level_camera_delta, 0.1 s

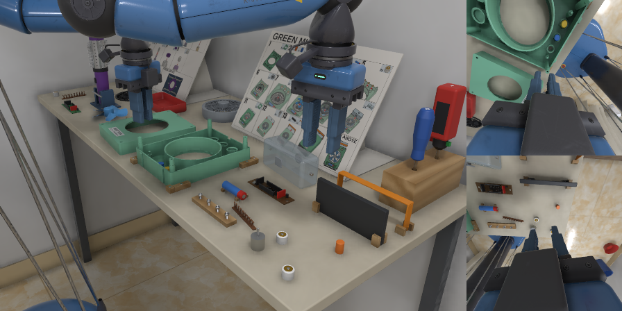R 138 259 611, -1 100 1, 78 1 -63, 30. L -211 331 931, 0 100 0, -60 0 -80, 16. Base. Camera 451, 0 42 91, 100 0 0

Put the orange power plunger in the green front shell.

R527521478499516500500 L471484537501482501540 B500500500
